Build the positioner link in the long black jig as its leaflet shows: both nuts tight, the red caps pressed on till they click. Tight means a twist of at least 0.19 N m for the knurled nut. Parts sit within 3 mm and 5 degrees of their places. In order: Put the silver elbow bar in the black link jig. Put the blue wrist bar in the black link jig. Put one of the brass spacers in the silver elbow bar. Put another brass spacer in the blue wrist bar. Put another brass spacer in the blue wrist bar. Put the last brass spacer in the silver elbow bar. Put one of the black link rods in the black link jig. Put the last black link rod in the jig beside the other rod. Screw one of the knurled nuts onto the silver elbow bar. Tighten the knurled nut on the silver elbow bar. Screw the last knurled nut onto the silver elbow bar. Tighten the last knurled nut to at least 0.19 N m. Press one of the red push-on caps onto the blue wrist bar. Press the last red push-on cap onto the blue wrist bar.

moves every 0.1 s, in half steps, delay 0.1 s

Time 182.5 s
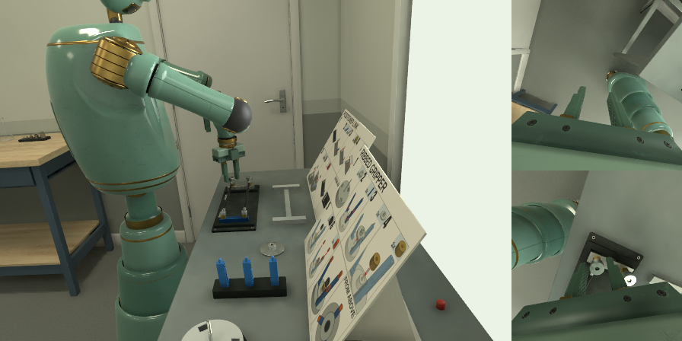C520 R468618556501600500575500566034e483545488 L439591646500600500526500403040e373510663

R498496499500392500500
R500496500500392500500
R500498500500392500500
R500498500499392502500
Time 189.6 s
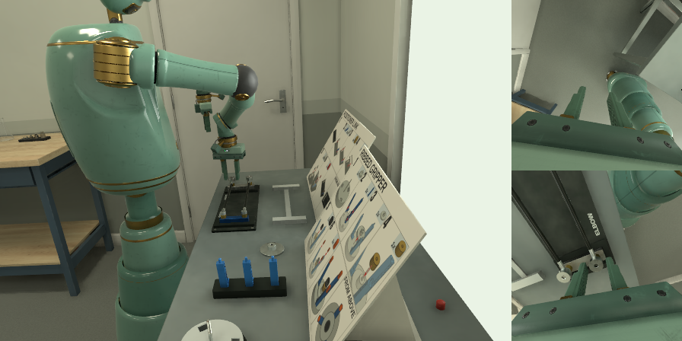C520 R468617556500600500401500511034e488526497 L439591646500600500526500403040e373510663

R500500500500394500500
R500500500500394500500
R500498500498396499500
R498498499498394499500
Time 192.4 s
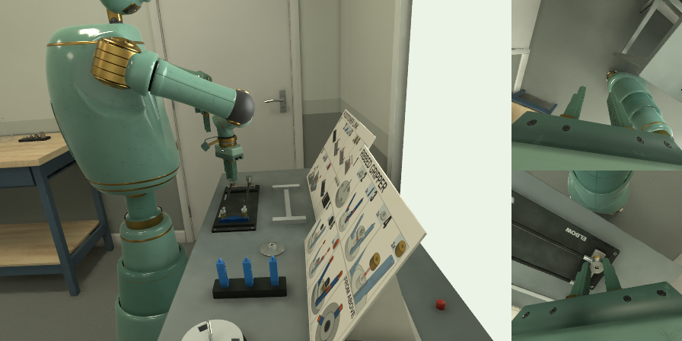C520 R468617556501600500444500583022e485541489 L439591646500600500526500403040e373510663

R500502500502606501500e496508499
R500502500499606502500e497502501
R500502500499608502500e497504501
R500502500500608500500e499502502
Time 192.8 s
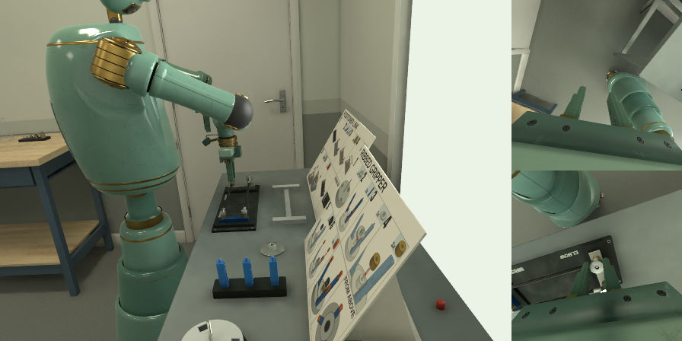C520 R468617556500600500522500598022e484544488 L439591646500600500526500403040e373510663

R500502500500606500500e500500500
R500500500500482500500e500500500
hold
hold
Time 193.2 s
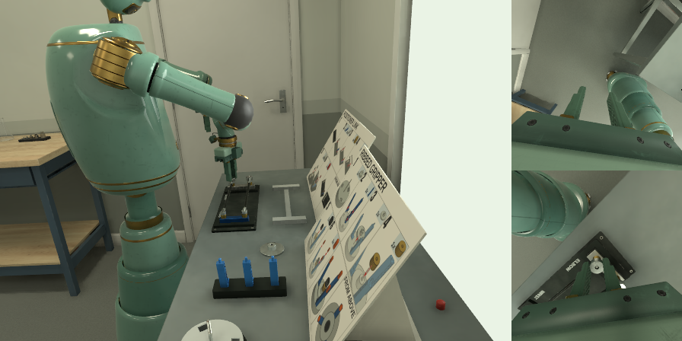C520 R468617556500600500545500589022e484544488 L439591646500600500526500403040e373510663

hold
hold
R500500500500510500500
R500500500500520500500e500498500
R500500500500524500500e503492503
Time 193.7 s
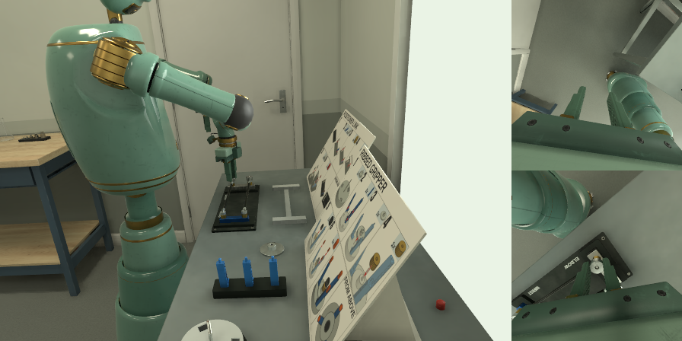C520 R468617556500600500546500589022e483544488 L439591646500600500526500403040e373510663

R500500500500526500500
R500500500500526500500
R500500500500524500500
R500500500500516500500
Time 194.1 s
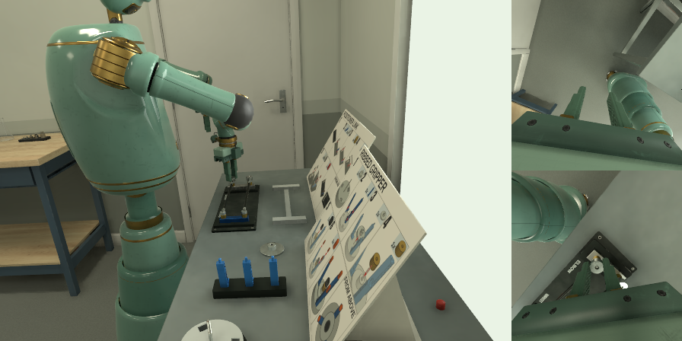C520 R468617556500600500561500579022e484544488 L439591646500600500526500403040e373510663

hold
hold
R500500500500502500520
hold
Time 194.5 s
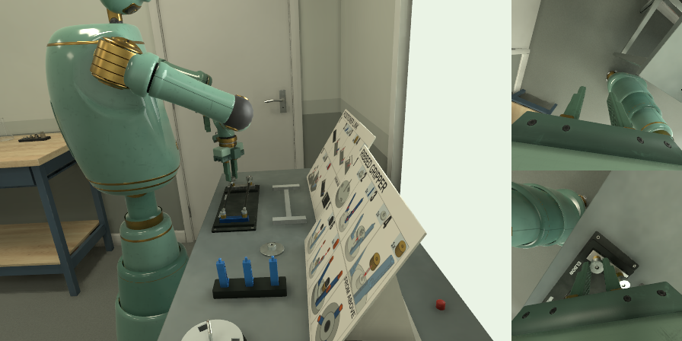C520 R468617556500600500566500575022e483545488 L439591646500600500526500403040e373510663

hold
hold
R499496497
R500486496
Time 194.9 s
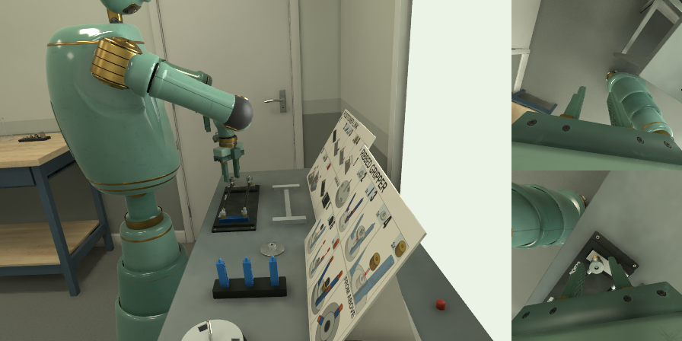C520 R468617556500600500566500575042e483545488 L439591646500600500526500403040e373510663

R502474490
R506460472
R510448450
R516450423
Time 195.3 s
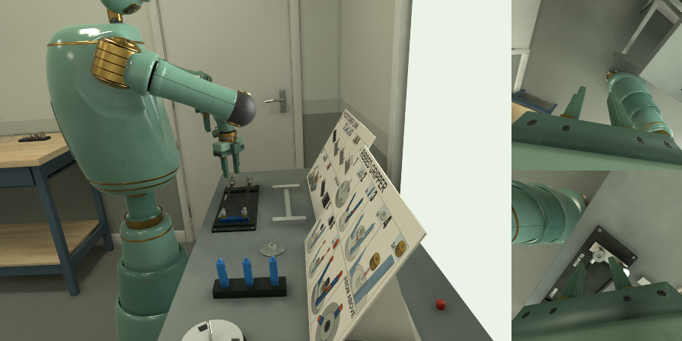C520 R469611552501600500566500575042e486542484 L439591646500600500526500403040e373510663

R523458400
R526470386
R526478379
R527482378
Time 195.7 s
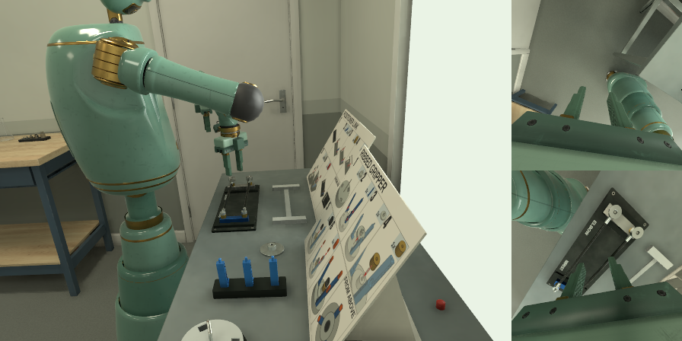C520 R474602530501600500566499575042e490535464 L439591646500600500526500403040e373510663

R527482378
R527482378e468458379
R527482378e456454383
R525482377
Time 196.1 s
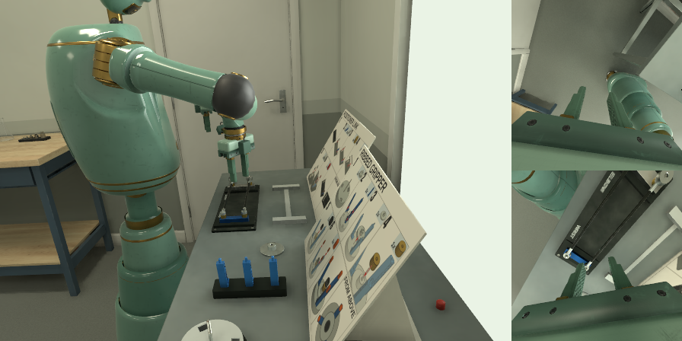C520 R480598503500600501566499575042e485527436 L439591646500600500526500403040e373510663

R526482375
R526482375
R527482378
R527482378
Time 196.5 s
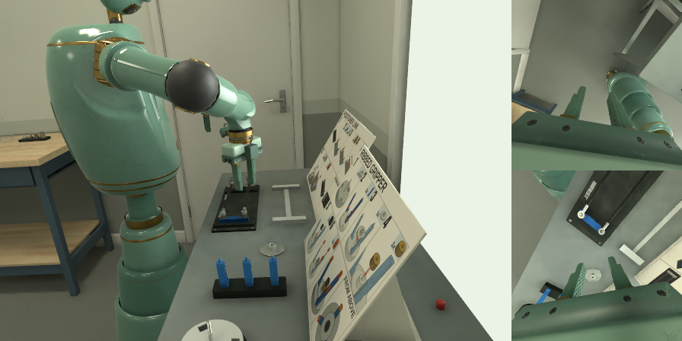C520 R485594476500600501566499575042e470518412 L439591646500600500526500403040e373510663

R526482379
R523486387
R520490401
R515494426 L500500500
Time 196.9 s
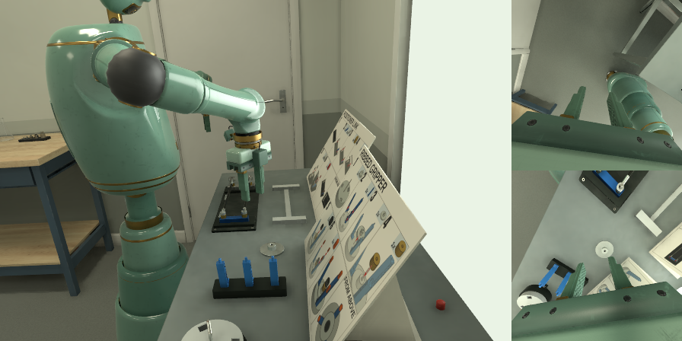C520 R491591451500600501566499575042e450512398 L439591646500600500526500403040e373510663

R511496455
R506498479
hold
hold
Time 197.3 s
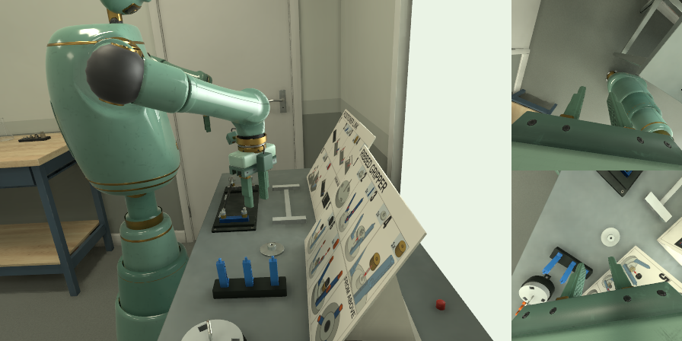C520 R493590443500600501566500575042e444510395 L439591646500600500526500403040e373510663

hold
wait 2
B501500495
B502500486
B504501476
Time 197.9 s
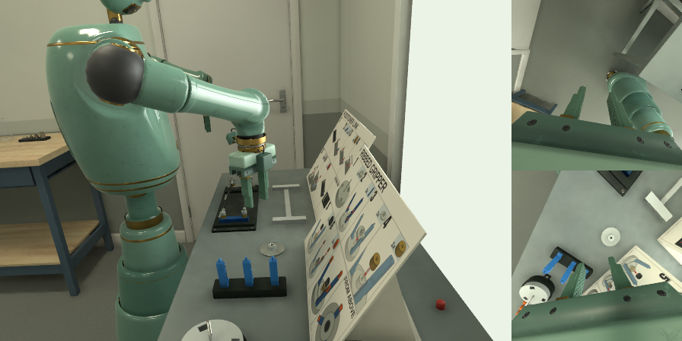C520 R492590442500600500567500574042e443510395 L440591645500600500525500403040e374510663

B506501466
B507501457
B508502449
B509502441
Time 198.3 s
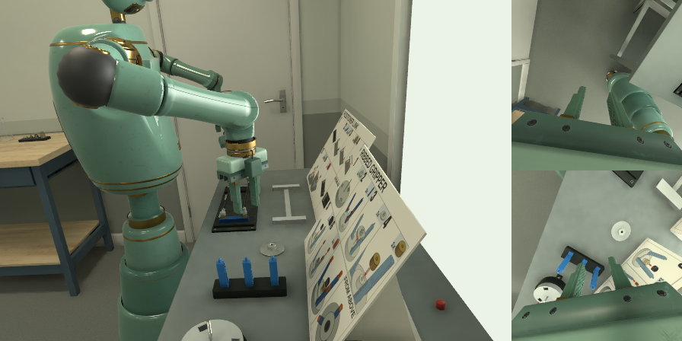C520 R486590434500600500574500567042e432510392 L454591641500600500515500401040e390510665

B511501435
B512502430
B512502425
B512501422
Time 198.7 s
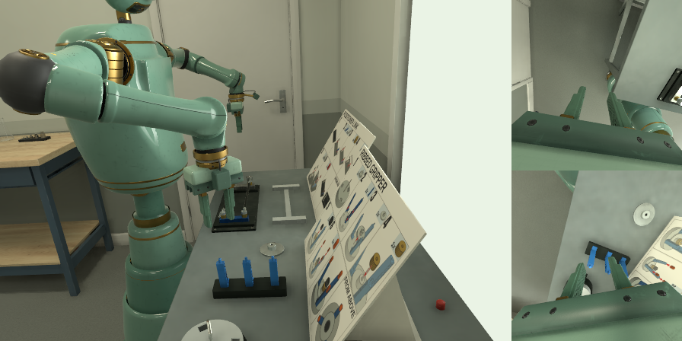C520 R471590419500600500586500552042e410510388 L480591629500600500496500400040e422510665

B513502421
R498500499 B513502421
B513502422
B512502424
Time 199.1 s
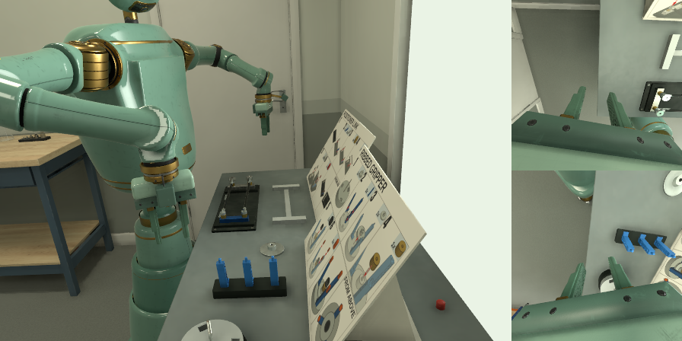C520 R448590406500600500596500530042e382510390 L507591607500600500472500404040e460510656

B511501428
B511501434
B510502440
B509502447
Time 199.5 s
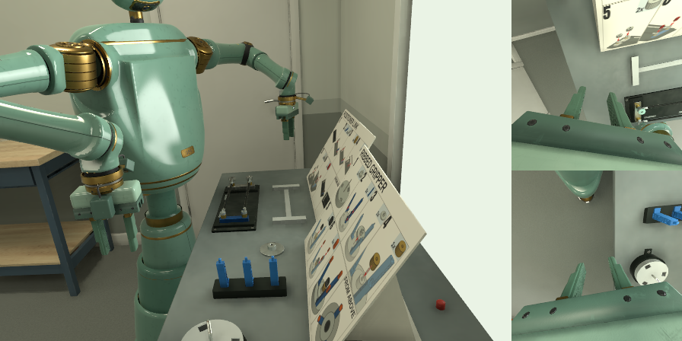C520 R425590398500600500600500508042e357510398 L527591581500600500451500413040e492510640

B507501455
B506501464
B504501474
B502500484
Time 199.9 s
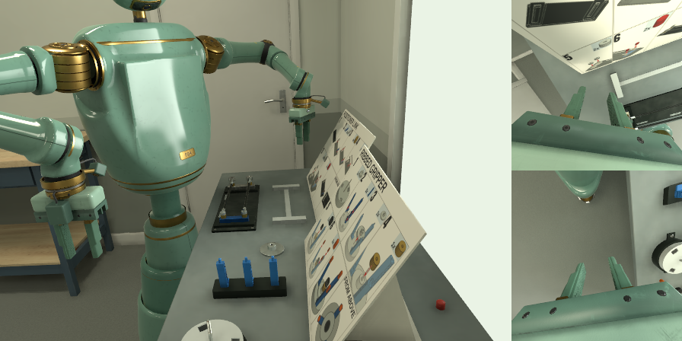C520 R410590396500600500600500494042e343510406 L537591563500600500439500420040e510510626

B501500493
hold
hold
L512500513500504500500
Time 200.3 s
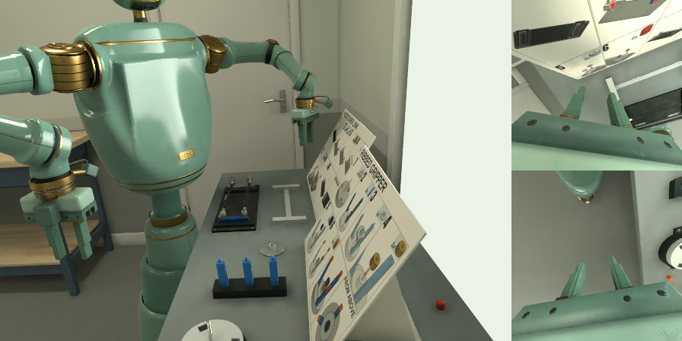C520 R407590396500600500600500491042e340510408 L539591559500600500437500422040e514510623

L525502531500510500496
L539506555500518500500
L551512581500526500500
L558518603500532500500
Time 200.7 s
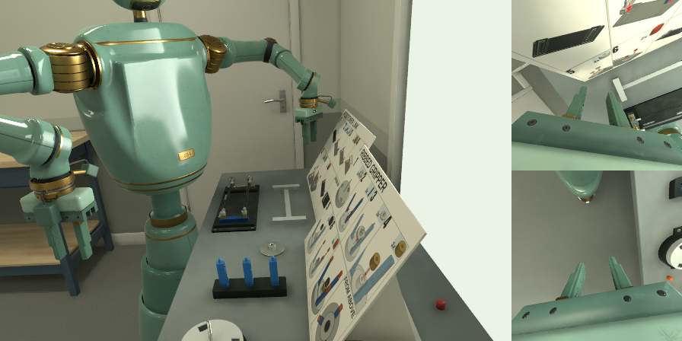C520 R407590396500600500600500491042e340510408 L544591566500600500431500427036e512508625

L561524610500536500500
L567534596501538498500
L574548575501536498500
L582564544501536498500
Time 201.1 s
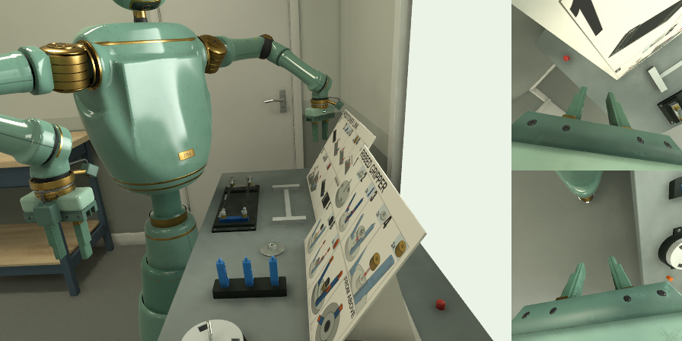C520 R407590396500600500600500491042e340510408 L558597588499600500415499448036e509505627

L585578519501534498500
L571580503501526498500
L550572497501518498500
L527554495501510498500
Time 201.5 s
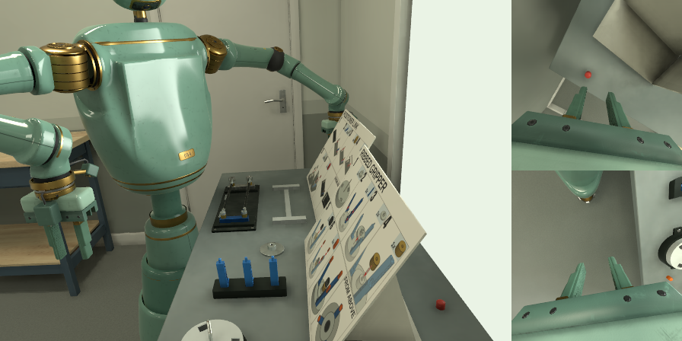C520 R407590396500600500600500491042e340510408 L575613594499600499405499469036e518519617

L510536497
L503516499
L501504498
hold
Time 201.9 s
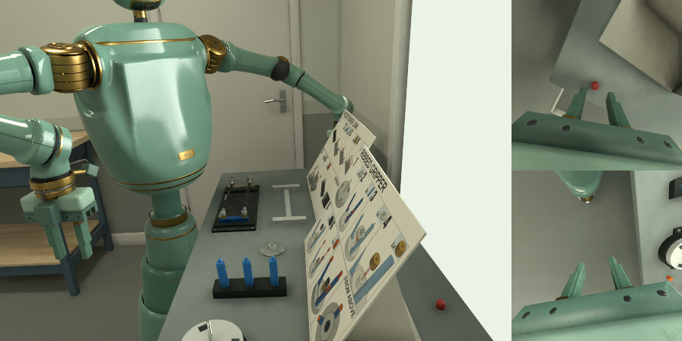C520 R407590396500600500600500491042e340510408 L579622594499600500404499474036e521526611

hold
hold
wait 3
L501500498
hold
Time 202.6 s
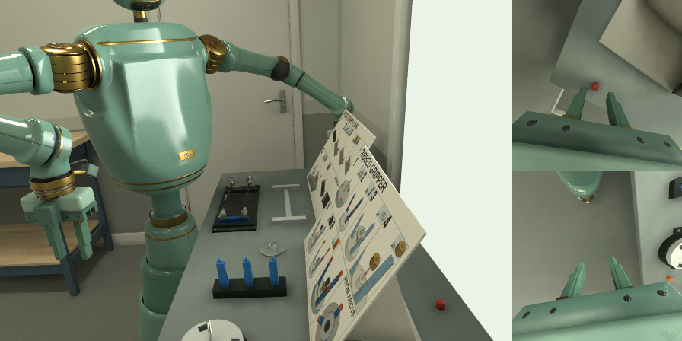C520 R407590396500600500600500491042e340510408 L579622594500600500404500474036e521526611

hold
L500498500
hold
L500500500
L500508500
L502516501
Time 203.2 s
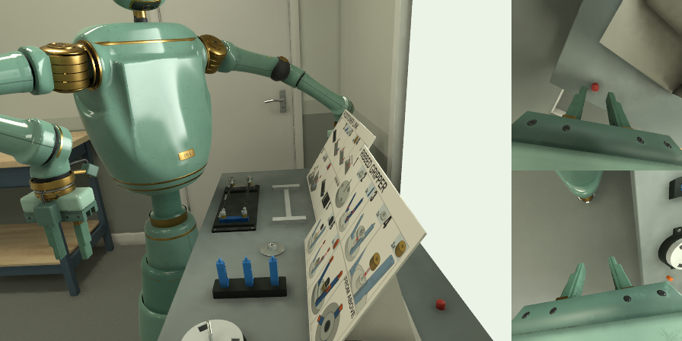C520 R407590396500600500600500491042e340510408 L579622593500600500404500474036e521526610

L504528501
L503534503
L501528503
L502518501
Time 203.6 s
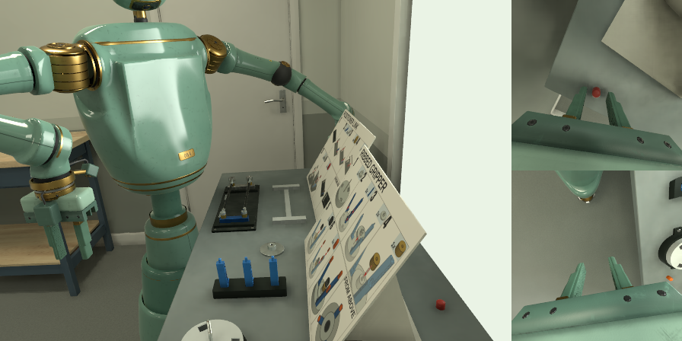C520 R407590396500600500600500491042e340510408 L580628594499600500404499474036e522530607

L500508500
hold
hold
L500500500
L500500500500502500464
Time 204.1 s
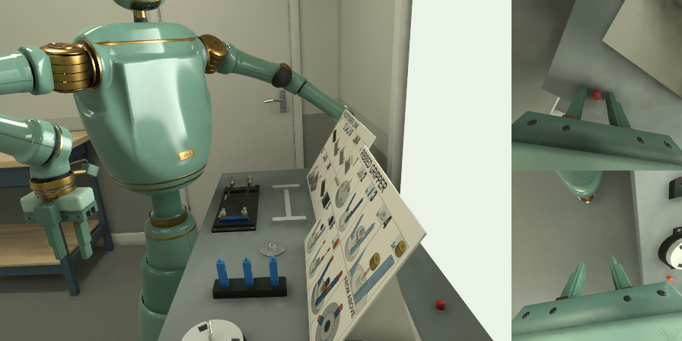C520 R407590396500600500600500491042e340510408 L580630594500600500404500474036e522532606

hold
hold
hold
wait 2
L500488500
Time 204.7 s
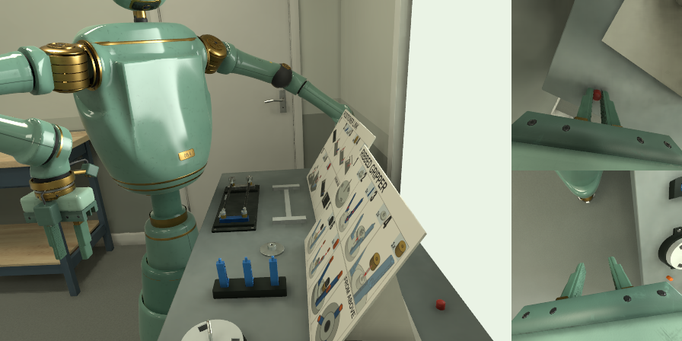C520 R407590396500600500600500491042e340510408 L580630594500600500403500474015e522532606

L497474501e501474513
L485460501
L470452501
L441460504
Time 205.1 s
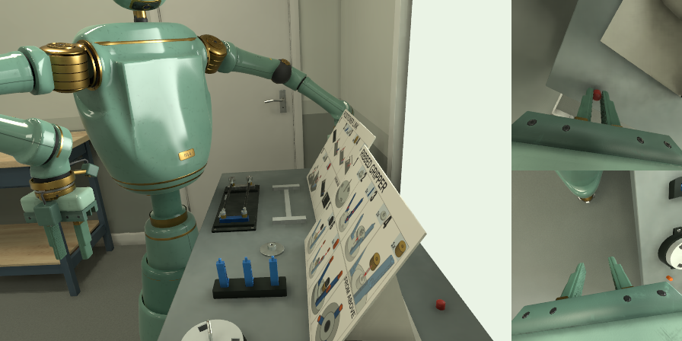C520 R407590396500600500600500491042e340510408 L579625594500600500403500474015e522527609

L413472504
L392486504
L380496502
L382498490
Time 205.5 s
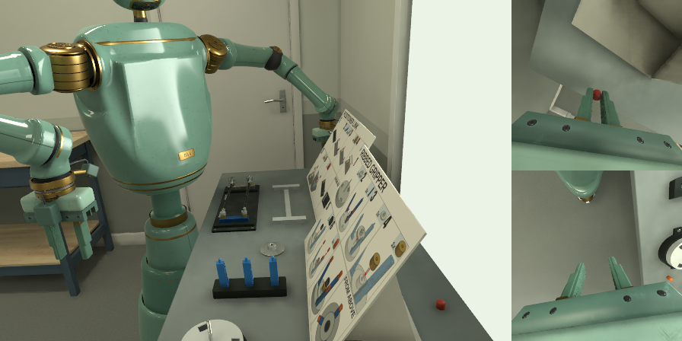C520 R407590396500600500600500491042e340510408 L562619595500600500403501474015e514515622

L391496472
L405494445
L421492421
L434490403502500501500
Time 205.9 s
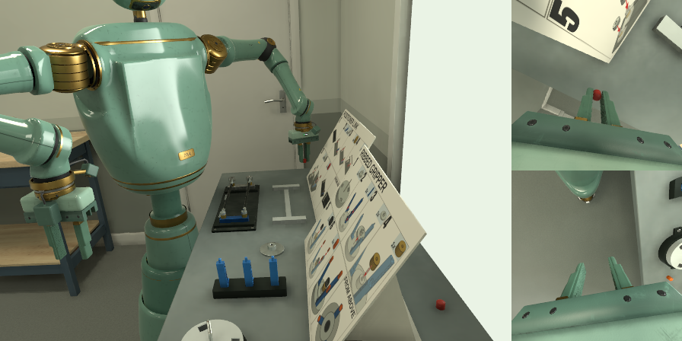C520 R407590396500600500600500491042e340510408 L538618588500600500403500474015e509507627

L440488392
L441488390
L441488390
L441488390
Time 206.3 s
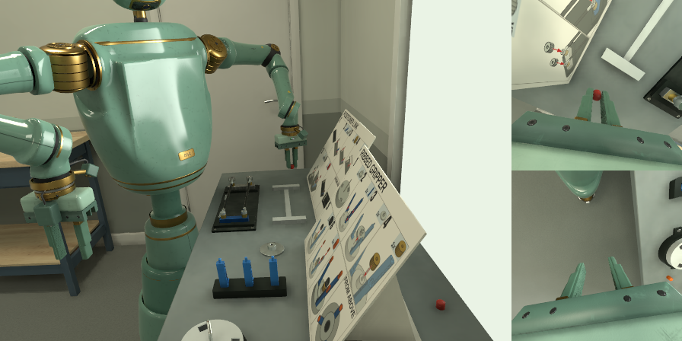C520 R407590396500600500600500491042e340510408 L524615566500600501403500474015e514515622

L441486390e540564434
L441488390
L443488389
L441486390
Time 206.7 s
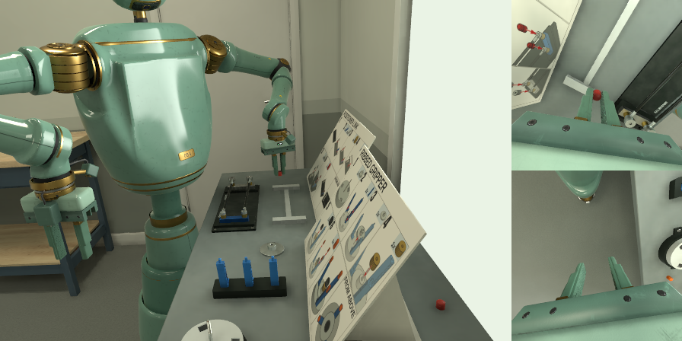C520 R407590396500600500600500491042e340510408 L510612542500600501403500475015e522530608

L441486390
L441488390
L441488390
L442488393
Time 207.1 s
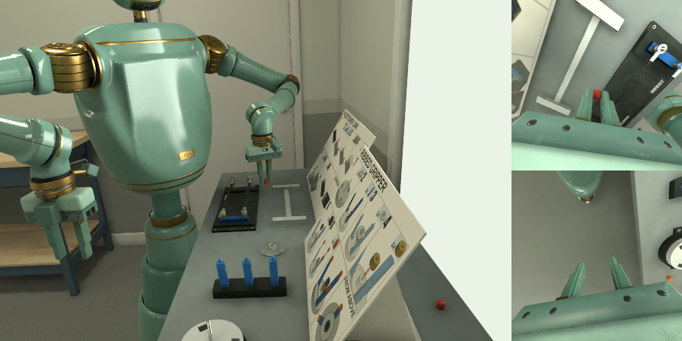C520 R407590396500600500600500491042e340510408 L497609517500600501403500474015e527543582

L444490398
L451498413
L463508433497500501500
L479512460
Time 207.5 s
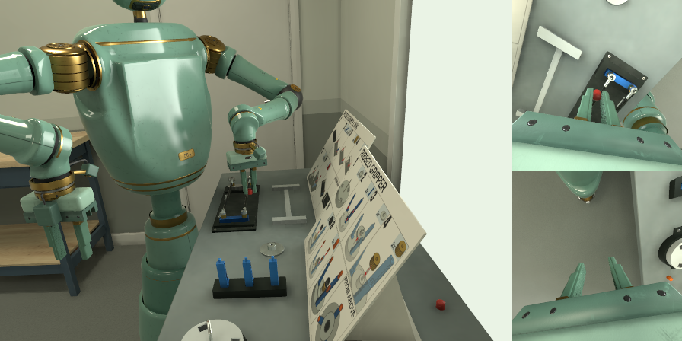C520 R407590396500600500600500491042e340510408 L485608495500600501403500474015e525548556

L491514484
L497510497
hold
hold
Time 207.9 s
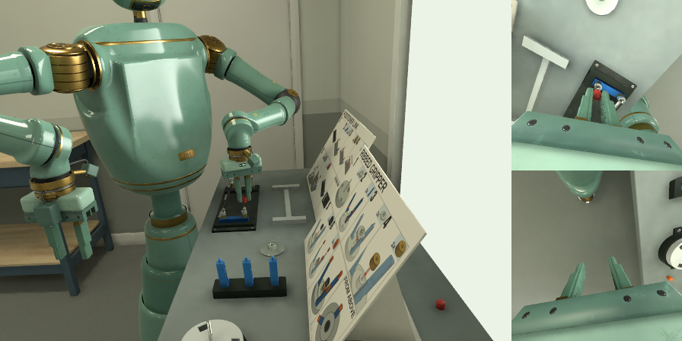C520 R407590396500600500600500491042e340510408 L482610490500600500403500474015e522551550

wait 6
L499500502
hold
hold
hold
L497500501
L497506501
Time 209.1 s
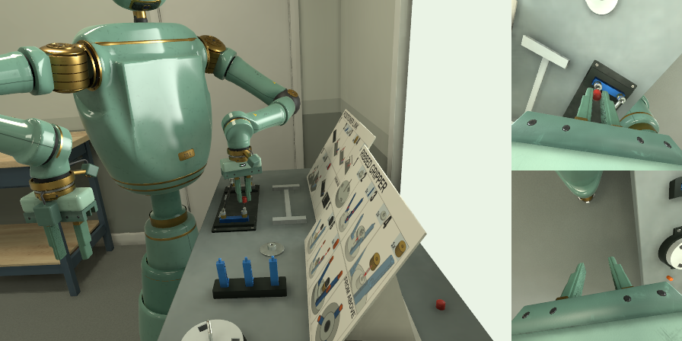C520 R407590396500600500600500491042e340510408 L482610490500600500403500474015e522551551

L495510502
L495510502
L497508501
L497510501
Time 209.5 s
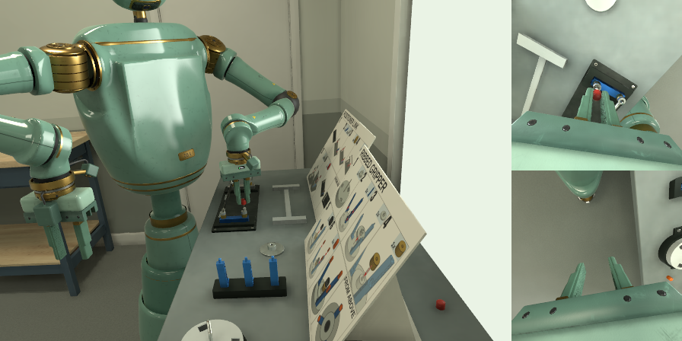C520 R407590396500600500600500491042e340510408 L481613490500600500403500474015e522552551

L497510501
L500510500
L500510500
L500510500
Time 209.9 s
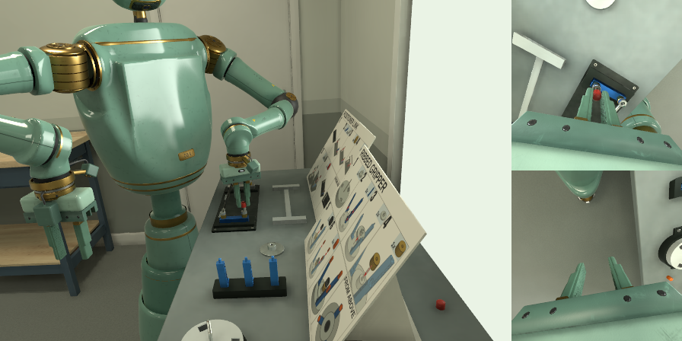C520 R407590396500600500600500491042e340510408 L481615490500600500403500474015e521553551

L500510500
L499510502
L499512502
L500512500
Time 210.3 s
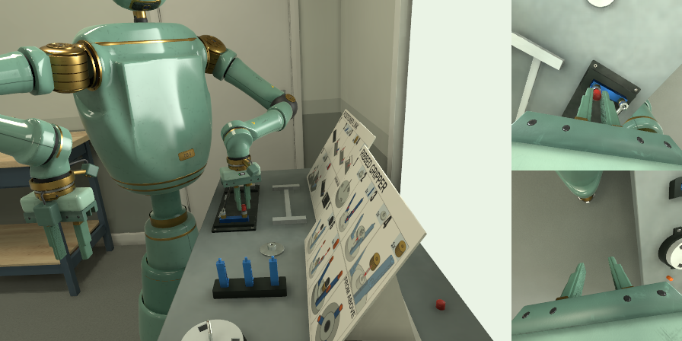C520 R407590396500600500600500491042e340510408 L481617490500600500403500474015e520554551

L500512500
L499512502
hold
hold
L499506502
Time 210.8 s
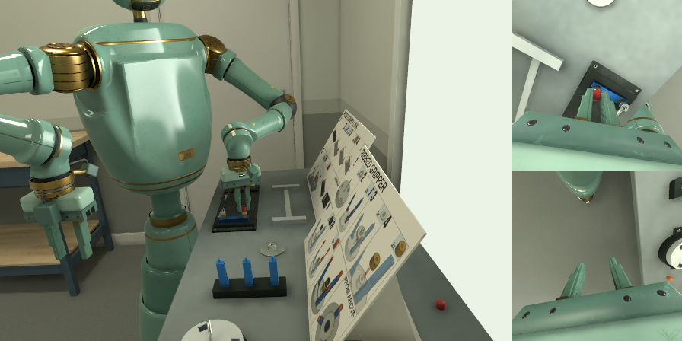C520 R407590396500600500600500491042e340510408 L481618490500600500403500475015e520555552

L499502502
hold
hold
L500500500
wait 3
L499500502500500500521
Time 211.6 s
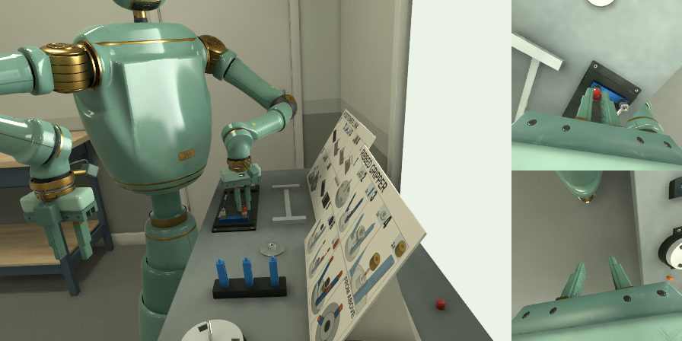C520 R407590396500600500600500491042e340510408 L481618490500600500403500474015e520555551

hold
hold
L500498500
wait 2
R499480502 L501488503
